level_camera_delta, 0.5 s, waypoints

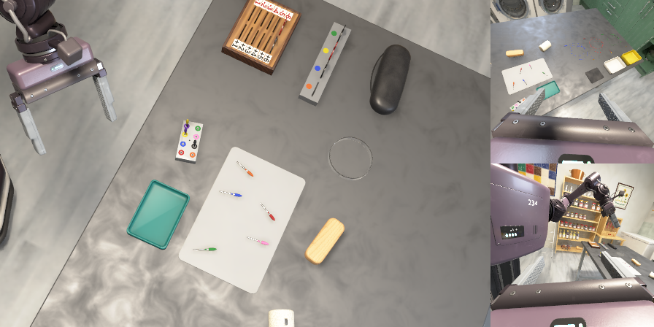R -509 1109 275, 55 7 83, 81 -27 -52, 110. L -109 1058 437, 30 74 -60, -83 -10 -54, 104. Camera 1388, 12 93 35, 99 -13 0

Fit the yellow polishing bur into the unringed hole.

L555562546514510504417
